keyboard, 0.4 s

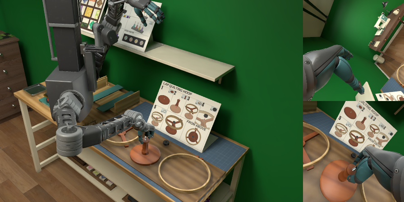R -7 979 1234, -1 100 0, 71 1 71, 22, tips 15 22 124, 16 72 125, 7 45 63, -11 43 56. L 11 365 1304, 56 83 -1, -52 36 77, 96, tips 15 12 123, 21 -106 124, 4 -106 125, -13 -107 122. Base. Camera 1098, 1 51 86, 100 -3 0

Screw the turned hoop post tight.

R> d1 w1 e33 l1 x15
